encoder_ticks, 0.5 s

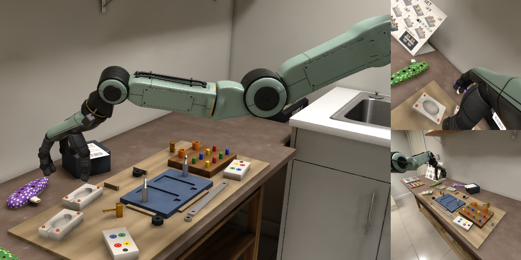R joints -53 55 43 -15 -64 25, 592 637 956, 0 0 -100, 86 51 0, 80, tips 20 7 149, 31 106 150, 8 106 150, -13 48 80. Torso joints 667. Base. Camera -459 1140 1477, 71 -62 -33, -64 -76 5
1442,2669,2539,1878,1320,2336,80,20,7,149,31,106,150,8,106,150,-13,48,80,667,0,0,2048

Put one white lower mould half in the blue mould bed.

1442,2667,2554,1880,1307,2332,80,20,6,149,30,106,150,8,105,150,-13,48,80,613,0,0,2048
